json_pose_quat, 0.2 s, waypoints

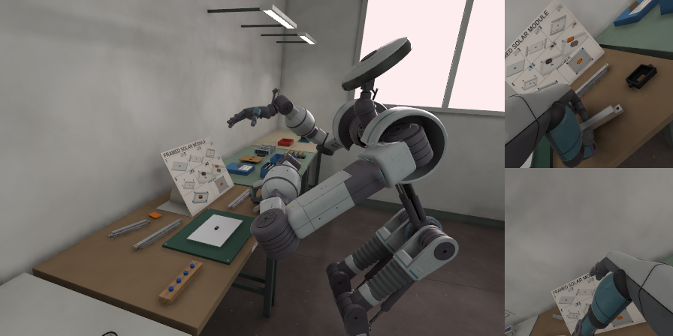R 609 -339 1165, 49 76 -43, 82 -57 -9, 119, tips 21 -14 152, 30 130 154, 6 130 155. L 499 -150 807, 5 11 -99, -90 44 0, 6, tips 24 -39 132, 27 -75 134, 8 -54 87. Camera 549 1076 1385, 0 -95 -30, -100 -1 4
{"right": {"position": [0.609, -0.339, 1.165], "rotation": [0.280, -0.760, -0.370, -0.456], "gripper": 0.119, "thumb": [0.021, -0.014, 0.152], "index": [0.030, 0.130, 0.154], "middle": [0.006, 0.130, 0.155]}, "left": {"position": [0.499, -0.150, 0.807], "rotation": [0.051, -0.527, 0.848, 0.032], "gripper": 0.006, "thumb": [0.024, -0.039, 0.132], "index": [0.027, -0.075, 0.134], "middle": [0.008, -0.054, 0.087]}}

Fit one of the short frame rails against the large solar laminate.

{"right": {"position": [0.609, -0.338, 1.165]}, "left": {"position": [0.505, -0.142, 0.829], "rotation": [0.054, -0.513, 0.857, 0.016], "gripper": 0.000, "thumb": [0.025, -0.043, 0.131], "index": [0.028, -0.069, 0.133], "middle": [0.008, -0.054, 0.083]}}
